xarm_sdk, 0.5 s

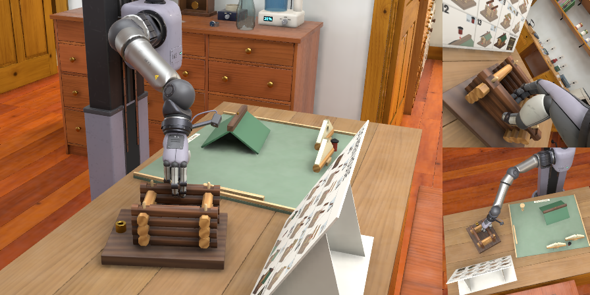R 460 -674 103, 0 -2 -100, 34 -94 2, 27, tips 12 19 105, 20 59 105, 5 59 105, -9 34 54. Base. Camera 933 -1645 643, -34 86 -38, 93 37 2
arm.set_servo_cartesian([459.6, -673.6, 102.8, 178.9, 0.5, 20.1])
arm.set_gripper_position(285)
arm.move_thumb(12.3, 19.3, 104.7)
arm.move_index(20.1, 58.6, 105.2)
arm.move_middle(5.1, 59.4, 105.0)
arm.move_ring(-8.6, 33.6, 53.8)
base.move(0.0, 0.0, 0.0)

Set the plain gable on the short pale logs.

arm.set_servo_cartesian([481.1, -625.5, 140.8, 178.8, 0.6, 26.8])
arm.set_gripper_position(287)
arm.move_thumb(12.4, 19.8, 104.7)
arm.move_index(20.2, 58.8, 105.2)
arm.move_middle(5.0, 59.6, 104.9)
arm.move_ring(-8.6, 33.6, 55.2)
